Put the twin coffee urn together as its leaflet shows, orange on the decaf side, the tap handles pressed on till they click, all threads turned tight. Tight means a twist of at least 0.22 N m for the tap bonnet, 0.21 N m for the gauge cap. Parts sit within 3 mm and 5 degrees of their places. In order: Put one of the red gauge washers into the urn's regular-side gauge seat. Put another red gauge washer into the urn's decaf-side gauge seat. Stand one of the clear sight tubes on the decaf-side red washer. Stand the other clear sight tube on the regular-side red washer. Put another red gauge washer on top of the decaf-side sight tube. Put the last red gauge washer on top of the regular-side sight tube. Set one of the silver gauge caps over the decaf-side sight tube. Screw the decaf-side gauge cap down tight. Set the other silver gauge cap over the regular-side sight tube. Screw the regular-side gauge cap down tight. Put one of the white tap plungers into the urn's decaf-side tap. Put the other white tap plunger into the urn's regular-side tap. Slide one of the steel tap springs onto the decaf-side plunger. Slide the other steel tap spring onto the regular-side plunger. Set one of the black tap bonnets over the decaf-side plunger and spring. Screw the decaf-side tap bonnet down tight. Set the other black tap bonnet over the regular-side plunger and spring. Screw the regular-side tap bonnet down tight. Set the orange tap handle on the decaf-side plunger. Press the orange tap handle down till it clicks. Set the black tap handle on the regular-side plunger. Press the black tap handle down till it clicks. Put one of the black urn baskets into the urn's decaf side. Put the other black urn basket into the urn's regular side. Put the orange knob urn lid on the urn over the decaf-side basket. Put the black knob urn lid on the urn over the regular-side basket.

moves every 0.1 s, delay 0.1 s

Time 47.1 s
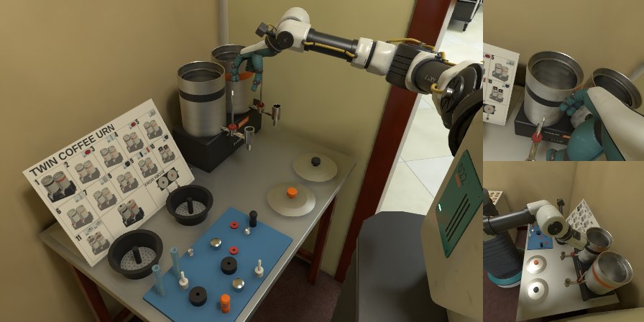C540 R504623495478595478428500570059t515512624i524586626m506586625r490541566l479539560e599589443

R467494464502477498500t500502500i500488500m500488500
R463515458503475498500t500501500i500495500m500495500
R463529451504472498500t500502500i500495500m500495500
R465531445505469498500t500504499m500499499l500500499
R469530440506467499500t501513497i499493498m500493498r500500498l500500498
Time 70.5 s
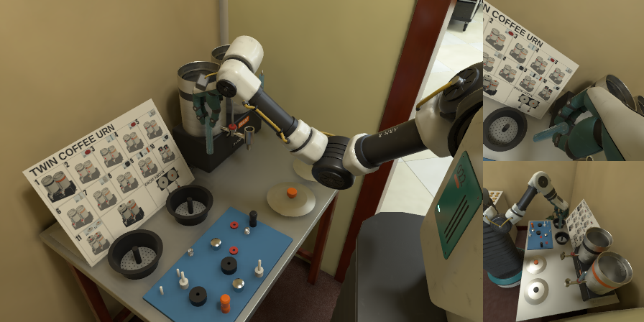C540 R481626447499600499432500573010t515533624i524558625m506558625r490543556l478542551e555628405

R515470546500533500500
R516468549500533500500
R517466553501531500500
R517466555501528499500
R517471552500521499500
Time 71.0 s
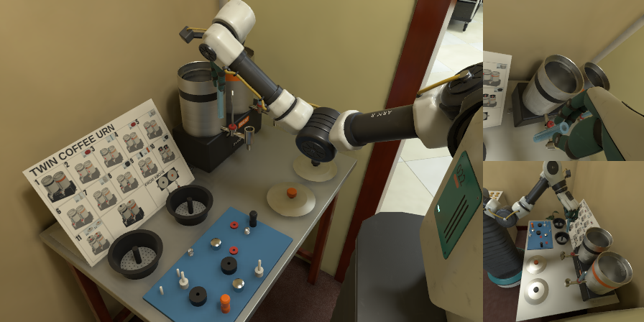C540 R488612471499600499481500598010t515534624i524558625m506558625r490543556l478542551e546614414

R515477545500512499500
R512485536501505500500
R508494524
R505500513501500500500
hold
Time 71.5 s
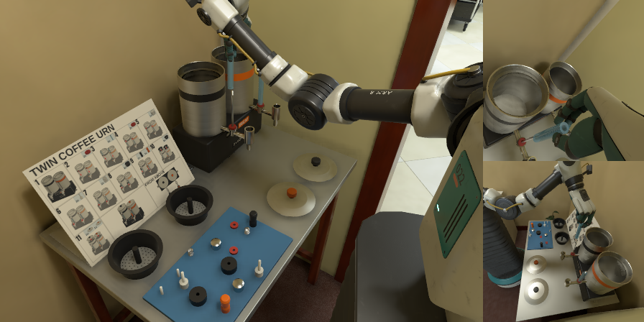C540 R495603492500600499501501600010t515534624i524558625m506558625r490543556l478542551e543600422

R501499500
hold
hold
R502499498
R502501499
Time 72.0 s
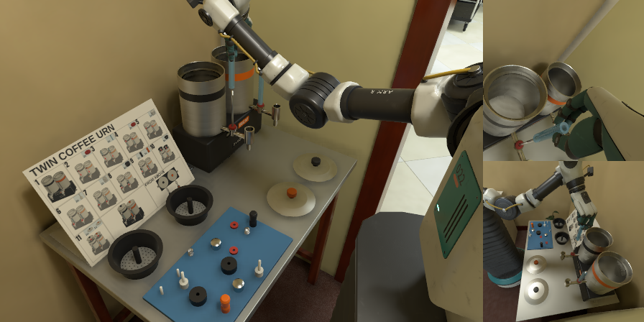C540 R495604493500600500501500600010t515534624i524558625m506558625r490543556l478542551e544600423

R502504499
R501506499
R501507498
R501507498
R500510498
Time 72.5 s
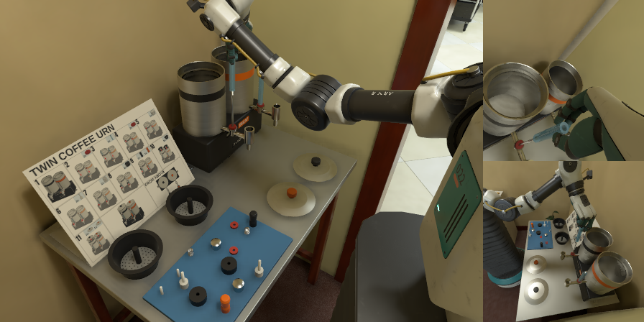C540 R495606493500600500501500600010t515534624i524558625m506558625r490543556l478542551e545601423

R500516498
R500527498
R501535498
R501541498
R501542498
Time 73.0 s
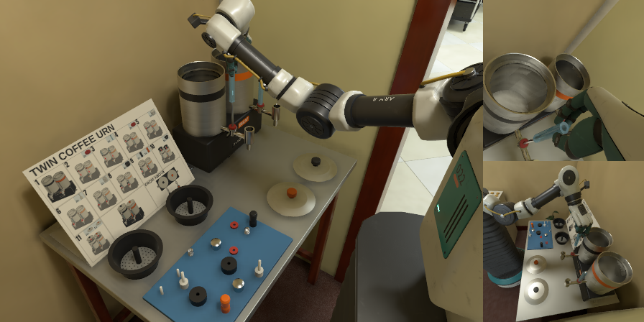C540 R495617493500600500501500600010t515534624i524558625m506558625r490543556l478542551e549607422

R501539498
R501534498
R501524498t500511497
R501516499
R501507499
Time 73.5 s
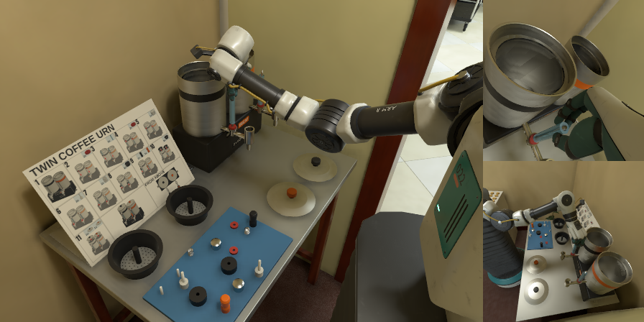C540 R495636493500600500501500600010t515533624i524558625m506558625r490543556l478542551e554615419

hold
hold
hold
Rt500508497i499496498m500496498
Rt500503499i500498499m500499499
Rt500499500i500501500m500501500
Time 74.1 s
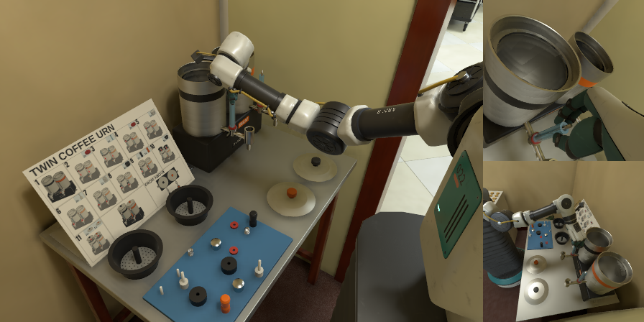C540 R495638493500600500501500600010t515533624i524558625m506558625r490543556l478542551e554615419

Rt500497500i500503500m500503500
Rt500495500i500505500m500505500
Rt500490500i500511500m500512500r500498504l501498502
Rt500493500m500510500l500499503
Ri500506500m500506500r500498507l501498506
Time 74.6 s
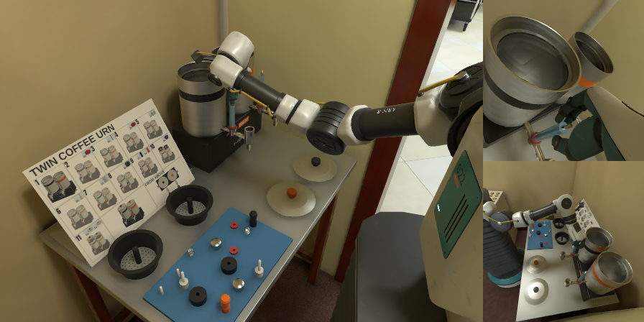C540 R495638493500600500501500600021t514528624i524564625m506564625r490543556l478541551e554615419

Rr500499504l500499505
Rl500499502
Rr500500502l500500502
hold
Rr500500502
Rr500500502l500500502
R501496499
R501488499r500499501
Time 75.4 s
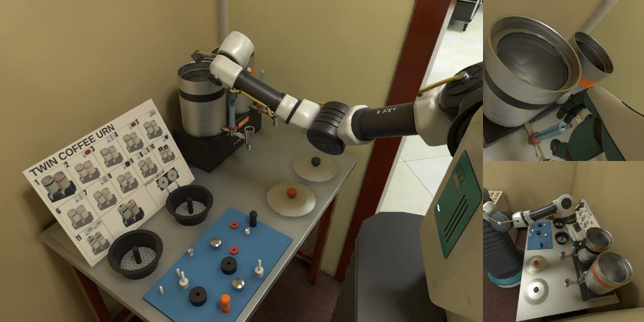C540 R495638493500600500501500600032t514523624i524570625m506570625r490541565l478539559e554615419

R503479498
R513477496l501500500
R526482494
R539491493
R543496491
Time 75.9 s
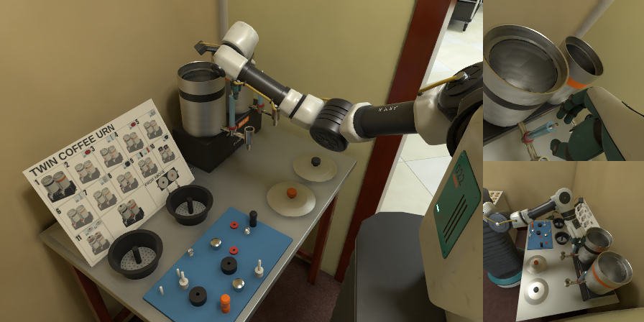C540 R499632492500600500501500600032t514523624i524570625m506570625r490540566l479539560e559615422

R526500489
R503501488
R483502490
R476502492
R482501495
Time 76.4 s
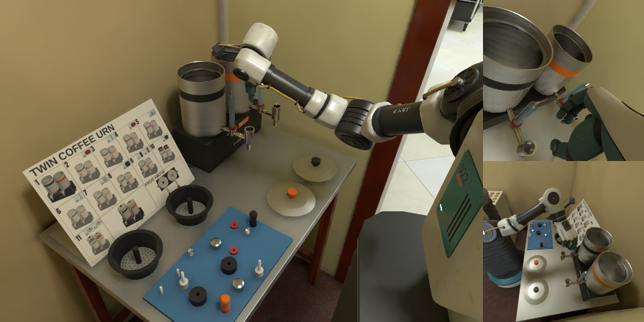C540 R508632488500600500501500600032t514523624i524570625m506570625r490540566l479539560e570618425

hold
hold
hold
hold
hold
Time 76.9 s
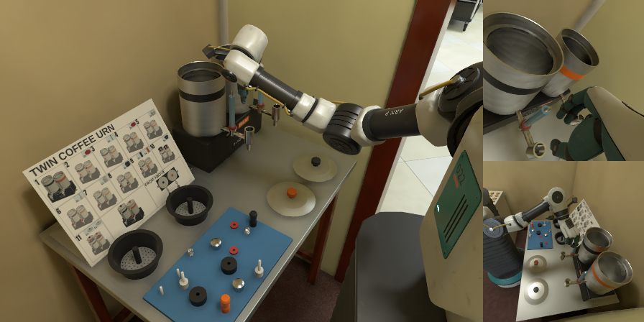C540 R503632488500600500501500600032t514523624i524570625m506570625r490540566l479539560e565618422

hold
R499498498
hold
hold
hold
